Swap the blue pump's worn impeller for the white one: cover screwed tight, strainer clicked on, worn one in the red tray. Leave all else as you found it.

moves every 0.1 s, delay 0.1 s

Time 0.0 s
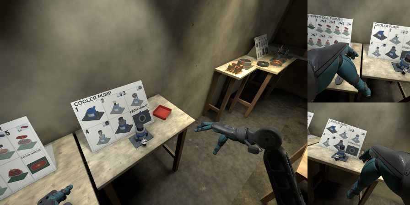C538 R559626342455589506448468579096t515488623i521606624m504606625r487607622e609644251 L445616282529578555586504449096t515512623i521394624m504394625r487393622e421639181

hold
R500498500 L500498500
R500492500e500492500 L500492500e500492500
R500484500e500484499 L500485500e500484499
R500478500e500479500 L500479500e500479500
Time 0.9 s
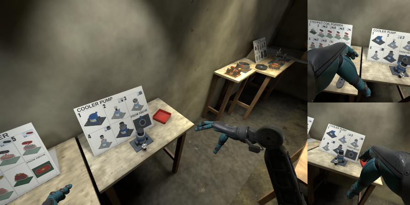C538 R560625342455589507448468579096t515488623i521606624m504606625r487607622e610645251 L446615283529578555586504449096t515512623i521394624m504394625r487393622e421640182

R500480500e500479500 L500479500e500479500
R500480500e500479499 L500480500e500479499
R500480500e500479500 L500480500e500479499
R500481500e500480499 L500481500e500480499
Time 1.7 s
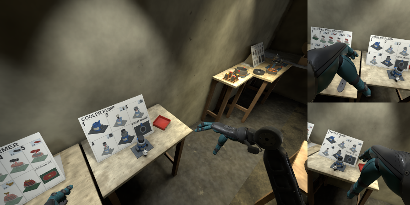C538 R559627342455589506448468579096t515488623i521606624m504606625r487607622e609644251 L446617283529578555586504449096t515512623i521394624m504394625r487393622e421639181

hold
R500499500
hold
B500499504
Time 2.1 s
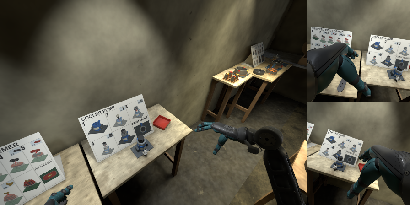C538 R559627342455589506448468579096t515488623i521606624m504606625r487607622e609644251 L446617283529578555586504449096t515512623i521394624m504394625r487393622e421640181

B500496513
B500491525
B500487537
B499483547
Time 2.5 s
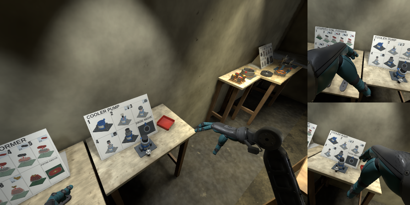C538 R556630347455589505446468578096t515488623i521606624m504606625r487607622e608647255 L443619285528578556587504451096t515512623i521394624m504394625r487393622e420642184

B498480556
B498477564
B497475571
B494474575
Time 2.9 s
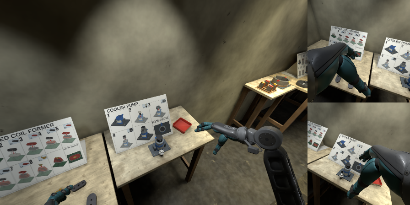C538 R555629348455589505445468577096t515488623i521606624m504606625r487607622e608647255 L443619284527578556587504452096t515512623i521394624m504394625r487393622e420642184

B492473576
B491473576
B490474575
B490477572
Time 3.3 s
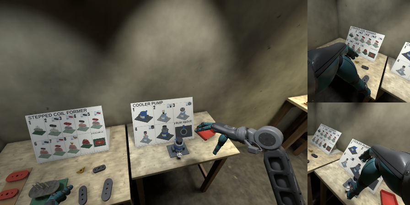C537 R558626345455589505445468577096t515488623i521606624m504606625r487607622e611644252 L446616282527578556587504452096t515512623i521394624m504394625r487393622e422639182

B489480567
B489482560
B490485551
B491489540
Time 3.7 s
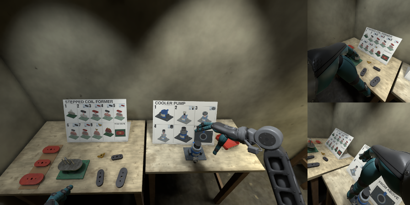C537 R555624347455589506447468579096t515488623i521606624m504606625r487607622e605641255 L441614287528578555586504450096t515512623i521394624m504394625r487393622e416636187

B493492529
B496495518
hold
hold
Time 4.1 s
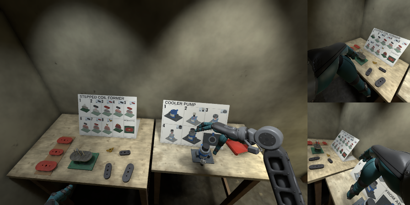C539 R560629342455589506447468579096t515488623i521606624m504606625r487607622e611646251 L447619282529578555586504449096t515512623i521394624m504394625r487393622e422641180

hold
hold
hold
hold
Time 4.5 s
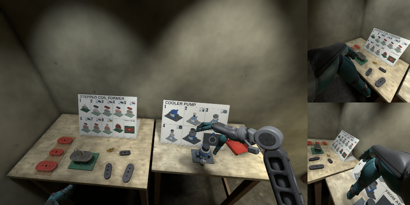C539 R561629342455589506448468579096t515488623i521606624m504606625r487607622e611646250 L447619282529578555586504449096t515512623i521394624m504394625r487393622e422641180

Rr500498500
Ri501500500m501500500r500475500
Ri502500500m502500500r501445484
Ri502500500r502442458
Rr502465447
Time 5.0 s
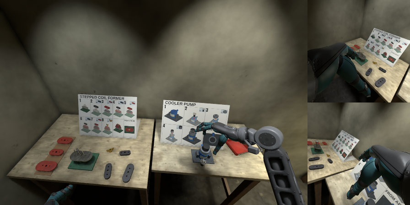C539 R561629342455589506448468579096t515488623i523605624m505606625r488562613e611646250 L447619282529578555586504449096t515512623i521394624m504394625r487393622e422641180

Rr501491466
Rr501499486
Rr501500496
hold
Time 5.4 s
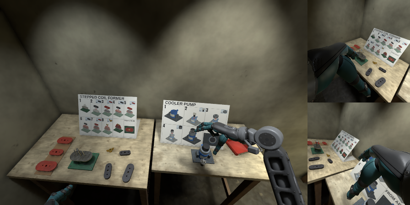C539 R561629342455589506448468579096t515488623i523606624m506606625r490540568e611646250 L447619282529578555586504449096t515512623i521394624m504394625r487393622e422641180

R499500501r500500499
R497500502
R493499504501499499500
R490499505501499498500
R487499507501499497500
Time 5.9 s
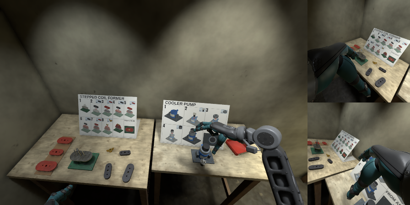C539 R559629343455589506447468578096t515488623i523606624m506606625r490540566e611646252 L447619282529578555586504449096t515512623i521394624m504394625r487393622e422641180

R484499509502499497500
R481499510502498496500
R478499510503498495500
R476499511503498494500e505491520
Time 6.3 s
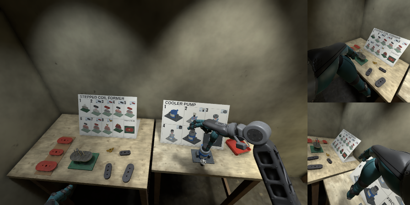C539 R552628346460591507444469577096t515488623i523606624m506606625r490540566e611645258 L447619282529578555586504449096t515512623i521394624m504394625r487393622e422641180

R474500511504498494500e506489522
R473500512505498493500e505489523
R472501511506498492500e504488525
R471501511507498491500e504485526
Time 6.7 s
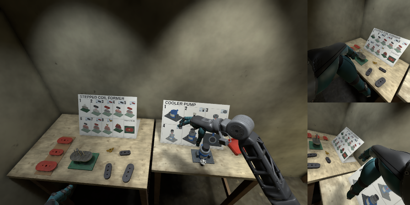C539 R541628351469594512438470573096t515488623i523606624m506606625r490540566e613640268 L447619282529578555586504449096t515512623i521394624m504394625r487393622e422641180

R471503511508498491500e504483526
R473504511509498490500e505481526
R475506510509498489500e505479526
R478507510510497489500e505476525
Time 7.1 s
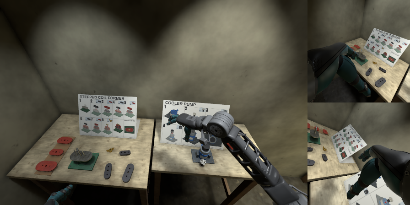C539 R529630357482596522432472567096t515488623i523606624m506606625r490540566e615633280 L447619282529578555586504449096t515512623i521394624m504394625r487393622e422641180

R481509510512497488500e506474523
R485511510513498487500e507472522
R490512510514497487500e508468521
R497514512514497487500e509467518
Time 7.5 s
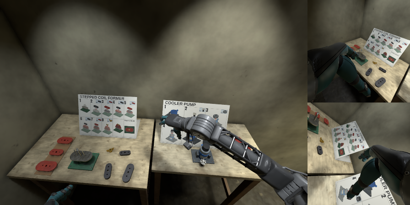C539 R521633362499593538424475560096t515488623i523606624m506606625r490540566e618621291 L447619282529578555586504449096t515512623i521394624m504394625r487393622e423641180

R503514513514497486500e508466516
R507513514514496487500e508465513
R511510516514495488500e509462511
R514507518514494490500e507462509
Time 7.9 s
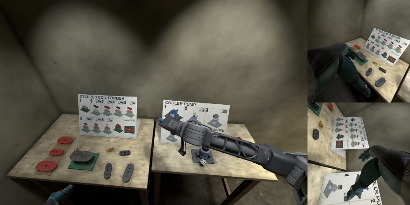C539 R522639368514581557416479550096t515488623i523606624m506606625r490540566e621606298 L447619282529578555586504449096t515512623i521394624m504394625r487393622e422641180

R514502519514493492500e508464505
R510497517513490494500e506468503
R508494515511488497500e507470500
R509494513508487498500e509472497
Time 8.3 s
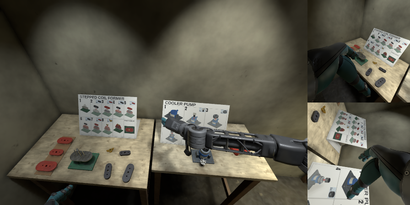C539 R527640376516564575409481536096t515488623i523606624m506606625r490540566e624591300 L447619282529578555586504449096t515512623i521394624m504394625r487393622e422641180

R512496510506487497500e509476494
R517499507505487497500e510476491
R522503504502488496500e511479489 Le500500500
R527505502500489496500e513483488
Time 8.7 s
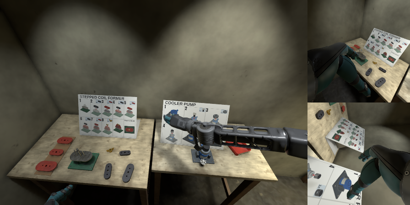C539 R531638381503556583403482515096t515488623i523606624m506606625r490540566e628579298 L447619282529578555586504449096t515512623i521394624m504394625r487393622e422641180

R532507500498490496500e513485485
R534512496496491495500e513489484
R532513493495492495500e512493484
R533514491494494496500
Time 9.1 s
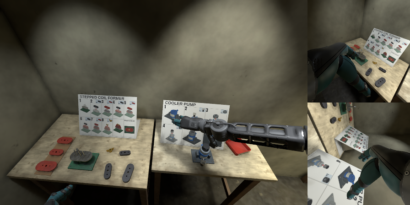C539 R543641381494557582401489500096t515488623i523606624m506606625r490540566e634573292 L447619282529578555586504449096t515512623i521394624m504394625r487393622e422641180

R534516489493495496500
R533518487492496496500
R532518486491496496500e509499485
R530518485491497497500e510503483
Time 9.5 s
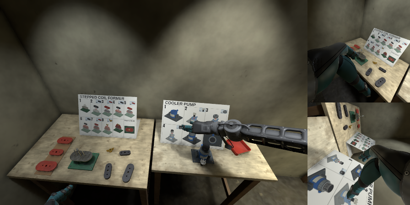C539 R558648376491566575400496492096t515488623i523606624m506606625r490540566e638571284 L447619282529578555586504449096t515512623i521394624m504394625r487393622e422641180

R528518484491498497500e508505486
R524518483492498498500e507503487
R521517483493498498500e505504490
R519515485493499498500e505505490
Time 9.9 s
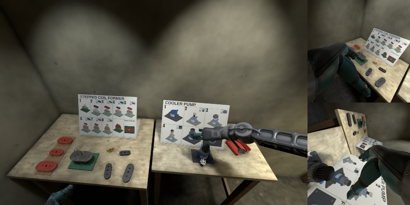C539 R570656369491575565401499488096t515488623i523606624m506606625r490540566e642573278 L447619282529578555586504449096t515512623i521394624m504394625r487393622e422641180

R516512487493499499500e503504493
R512511488494499499500e504503492
R509509490496499499500
R507506493497500499500
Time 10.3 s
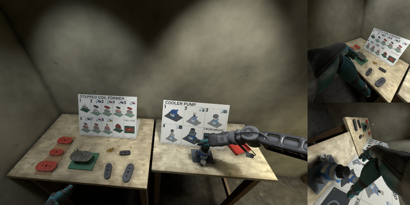C539 R577662362492581558401500486096t515488623i523606624m506606625r490540566e644575274 L447619282529578555586504449096t515512623i521394624m504394625r487393622e422641180

R505504495498500500500
R502502498499500500500
hold
hold
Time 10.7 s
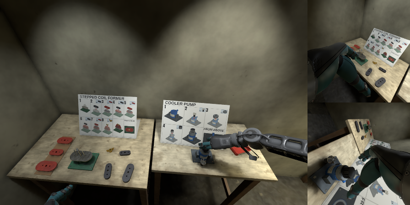C539 R580664360492583555401500486096t515488623i523606624m506606625r490540566e644575273 L447619282529578555586504449096t515512623i521394624m504394625r487393622e422641180

hold
R499501500t500501500i500499500m500499500
R497506502500499500500t500512501i500485501m500488500
R495511505
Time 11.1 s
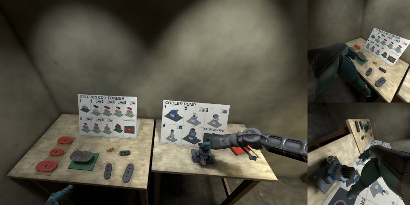C539 R579664360492583555401500486096t515489623i523604625m506605625r490540566e644575273 L447619282529578555586504449096t515512623i521394624m504394625r487393622e422641180

R494513507500499500500t500513501i501488500m500488500
R494514506500499500500t500511500i501488500m500488500
R496513504500499500500t500512500i500488500m500488500
R498511503t500512500i500495500m500488500
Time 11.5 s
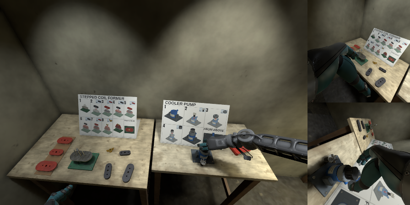C539 R577670362491583555401500484064t515506625i524584625m506587625r490540566e642578278 L447619282529578555586504449096t515512623i521394624m504394625r487393622e422641180

R499510503t500504500i500496500m500495500
R500508503t500503500m500496500
Ri500498500
R500501500t500509499i499495500m500494499r500500498
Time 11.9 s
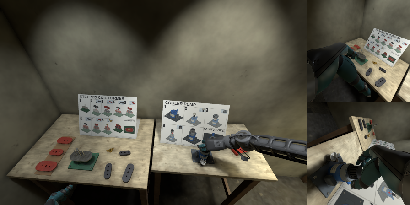C539 R576674364491583555401500484050t515514625i524578625m506579625r490540566e641579281 L447619282529578555586504449096t515512623i521394624m504394625r487393622e422641180

Rt500503500i500498500m500498500r500500499
Rt500499500i500501500m501501500r500500501
Rt500503500i500495500m501496500r500500501
Ri500495500m500495500
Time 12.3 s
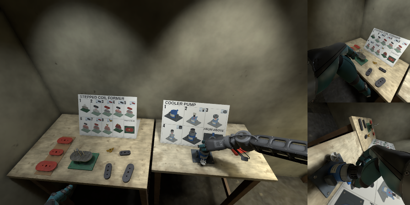C539 R576674364491583555401500484044t515517624i524577625m506577625r490540566e640579281 L447619282529578555586504449096t515512623i521394624m504394625r487393622e423641180

Ri500495500m500495500
Rt500499500i500495500m500495500
Ri500495500m500495500
Ri500500499m500495500
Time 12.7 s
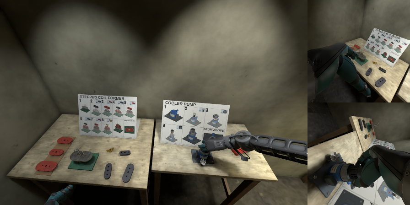C539 R576674364491583555401500484036t515519624i524570626m506569625r490540566e640579281 L447619282529578555586504449096t515512623i521394624m504394625r487393622e422641180

Rt500501500i500498500m499500500
Rt501515497i499492498m500495498r500500499
Rt502527493i498486496m500489495r500500497
Rt503531491i498483495m500486494
Ri498483495m499486494r500500497
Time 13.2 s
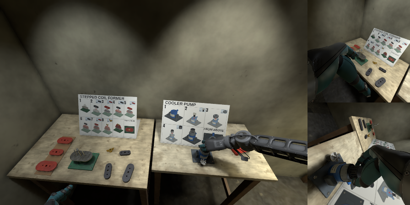C539 R576674364491583555401500484032t515521624i524569625m506567625r490541565e640579281 L447619282529578555586504449096t515512623i521394624m504394625r487393622e423641180

R500497500t503531490i498482495m499485494r500500497
R500495500t503533489i498481494r500500497
R500492500t503534488i498480494m499484494r500500497
R500491499r500501497
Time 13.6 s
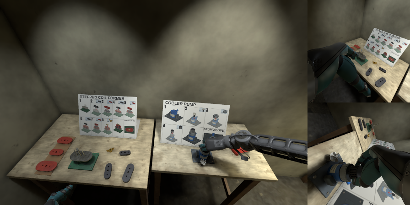C539 R576673364491583555401500484031t515521624i524568625m506567625r490541561e641579281 L447619282529578555586504449096t515512623i521394624m504394625r487393622e423641180

R500491500i497481494
R500491500e502500495
Rt505534488r500501498
hold
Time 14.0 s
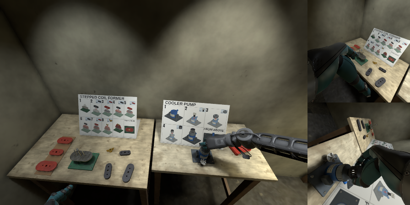C539 R576669364491583555401500484031t514522624i524568625m505567625r490542558e642578279 L447619282529578555586504449096t515512623i521394624m504394625r487393622e422641180

R500500500
hold
R499499500
R492499501500498500500
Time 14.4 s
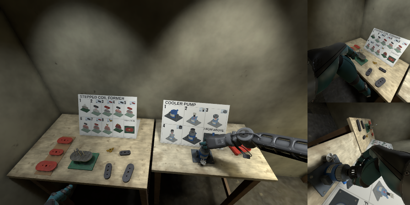C539 R576669364491583555401500484031t514521624i524568625m505566625r490542556e642578278 L447619282529578555586504449096t515512623i521394624m504394625r487393622e422641180

R483499502500496500500
R471499504499494500500
R461500504499491500500
R454500505499489500500
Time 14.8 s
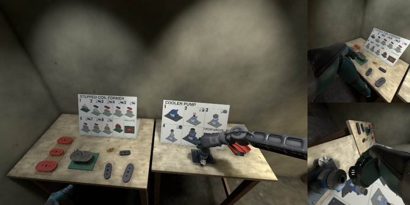C539 R567668365487584553403500477031t514521624i524568625m505566625r490542556e639578283 L447619282529578555586504449096t515512623i521394624m504394625r487393622e422641180

R452500505499489500500
R451499505499489500500
R451500505499489500500
R452501505499490500500
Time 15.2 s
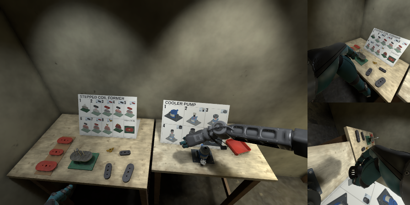C539 R545669366478585549408499460031t514521624i524568625m505566625r490542556e630580296 L447619282529578555586504449096t515512623i521394624m504394625r487393622e422641180

R453503505499490500500
R458510505499490500500
R465519504499492500500e466508524
R477529503500495500500
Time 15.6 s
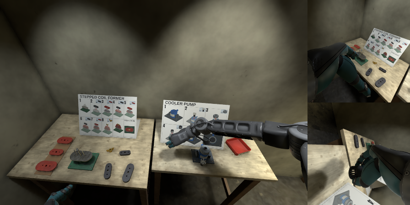C539 R526672368471585543415499447031t514521624i524568625m505566625r490542556e617584308 L447619282529578555586504449096t515512623i521394624m504394625r487393622e423641180

R488534502501497500500
R497537500
R500535500
R501529500
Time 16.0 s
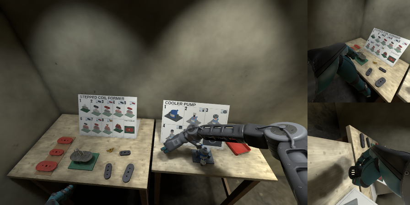C539 R521687368470585542417499444031t514521624i524568625m505566625r490542556e606590314 L447619282529578555586504449096t515512623i521394624m504394625r487393622e423641180

R500521500
R500513501
R501508501
R500504500
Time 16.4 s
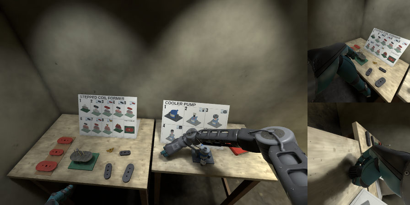C539 R521696368470585542417498444031t514521624i524568625m505566625r490542556e602596314 L447619282529578555586504449096t515512623i521394624m504394625r487393622e423641180

R500501500
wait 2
Rt504526493i498485496m500489496r500501500
R500499500t501509499i499495499m500496499r500501500
Rt500499500i500501500m500501500r500499500
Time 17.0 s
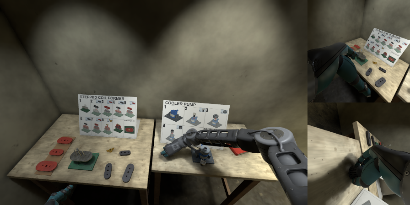C539 R521696368470585543417499444031t515521624i524568625m505566625r490543556e602597314 L447619282529578555586504449096t515512623i521394624m504394625r487393622e423641180

Rt500497500i500503500m500503500r500499500
Rt500496500i500505500m500505500
R500498500t500486500i500517500m500518500r500499504
R500492500t500481500i500522500m500524500r500498506
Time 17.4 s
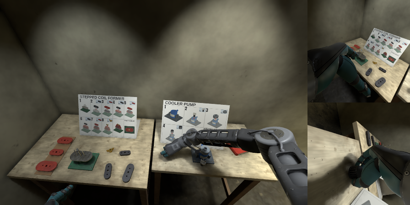C539 R521696368470585543417499444038t515518624i524572626m505570625r490542556e602597314 L447619282529578555586504449096t515512623i521394624m504394625r487393622e423641180

R500484500t500486500m501518500r500498506
R500475500r500499505
R500469499r500500504
R502466499499501500500
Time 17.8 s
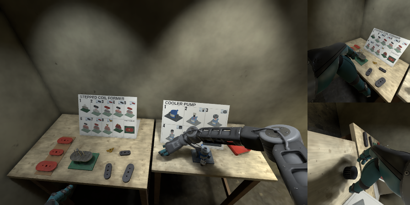C539 R521689368470585543417499444078t514500625i524593626m506593625r490540563e605593314 L447619282529578555586504449096t515512623i521394624m504394625r487393622e423641180

R505466499497503500500
R514468499495507500500t501501500
R524471498493512499500
R533480497490517499500
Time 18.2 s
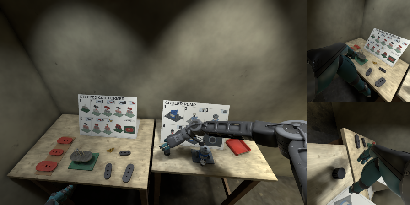C539 R524675368472587541414497449078t515500625i524594626m506593625r490540566e613585311 L447619282529578555586504449096t515512623i521394624m504394625r487393622e423641180

R539489497488520499500
R541495498487522499500
R542499498487522499500
R542500498487522499500
